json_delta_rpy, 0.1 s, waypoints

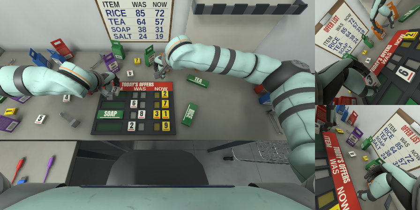R 505 -10 89, 0 0 -100, 89 46 0, 34, tips 13 16 105, 18 63 105, 3 63 105. L 421 176 89, 0 0 -100, -98 18 0, 32, tips 13 -14 104, 17 -59 105, 3 -60 105. Base. Head 0 54. Camera 143 1 502, 45 0 -89, 0 -100 0

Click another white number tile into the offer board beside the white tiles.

{"right": {"position": {"x": 0.2, "y": -0.4, "z": -0.2}, "grip": 0.42, "thumb": {"thumb_x": 0.1, "thumb_y": -0.3, "thumb_z": 0.0}, "middle": {"middle_x": 0.0, "middle_y": -0.2, "middle_z": 0.0}}, "left": {"position": {"x": 0.2, "y": -0.1, "z": 0.3}, "grip": 0.23, "thumb": {"thumb_x": 1.6, "thumb_y": -22.1, "thumb_z": -5.5}, "index": {"index_x": -0.6, "index_y": 14.2, "index_z": -3.3}, "middle": {"middle_x": 0.3, "middle_y": 8.0, "middle_z": -2.4}}, "base": {"forward": 0.1, "left": 0.1, "turn_left": 0.0}, "head": {"pan": 0.2, "tilt": -0.1}}
